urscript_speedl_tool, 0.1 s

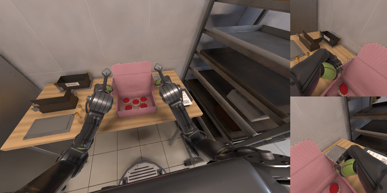R 59 370 433, -53 63 57, 73 0 68, 0, tips 17 38 124, 17 52 125, 6 44 63, -10 42 57, -22 41 51. L -187 374 389, 28 64 72, 93 0 -37, 0, tips 16 -40 124, 22 -55 125, 4 -54 124, -12 -57 121, -27 -52 109. Base. Head -11 49. Camera 555, 0 75 66, 100 0 0

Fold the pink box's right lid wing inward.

speedl(in_tool([0.002, -0.040, 0.017, -0.24, 0.01, 0.14]), a=5) # right
rq_move(253) # right
set_thumb([0.000, 0.000, 0.000]) # right
set_index([0.000, 0.000, 0.000]) # right
set_middle([0.000, 0.000, 0.000]) # right
set_ring([0.000, 0.000, 0.000]) # right
set_little([0.000, 0.000, 0.000]) # right
speedl(in_tool([-0.001, 0.044, 0.015, 0.25, 0.02, -0.20]), a=5) # left
rq_move(255) # left
set_thumb([0.000, 0.000, 0.000]) # left
set_index([0.000, 0.000, 0.000]) # left
set_middle([0.000, 0.000, 0.000]) # left
set_ring([0.000, 0.000, 0.000]) # left
set_little([0.000, 0.000, 0.000]) # left
set_base([0.000, 0.000, 0.00])
set_head([0.00, 0.00])
